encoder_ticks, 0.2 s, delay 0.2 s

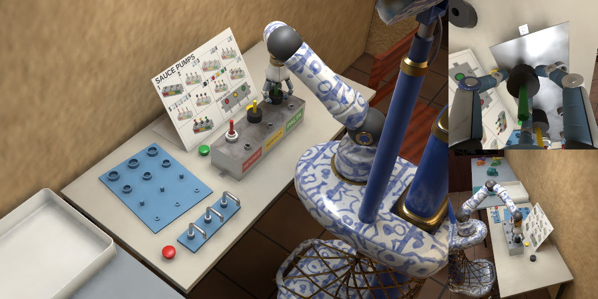R joints -21 49 -58 106 51 55 166, 483 -160 930, 0 0 -100, -70 72 0, 57, tips 0 -37 147, 35 10 146, -25 26 146. Torso joints 580. Base. Camera -316 1070 2153, 45 -53 -72, -77 -64 -1
1808,2602,1392,3258,2626,2675,3934,57,0,-37,147,35,10,146,-25,26,146,580,0,0,2048

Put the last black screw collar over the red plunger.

1802,2493,1382,3224,2487,2731,3713,81,0,-49,147,42,24,146,-41,25,146,580,0,0,2048
